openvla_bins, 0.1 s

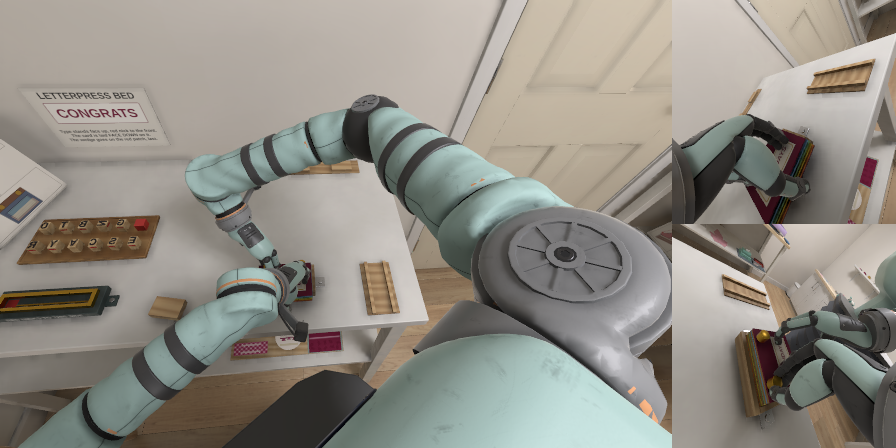R -144 84 622, -5 61 79, 69 59 -41, 9, tips 12 29 103, 18 52 105, 4 48 104. L -80 137 591, -5 60 80, -35 74 -57, 53, tips 13 -7 104, 18 -71 105, 4 -72 105. Base. Head -40 49. Camera 1416, 5 -61 -79

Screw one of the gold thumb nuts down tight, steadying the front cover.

128 128 128 126 153 162 0 128 129 127 128 128 128 128 128 128 128 128 128 128 128 128 170 128 128 128 128 128 128 128 128 128 128 128 128 128 128
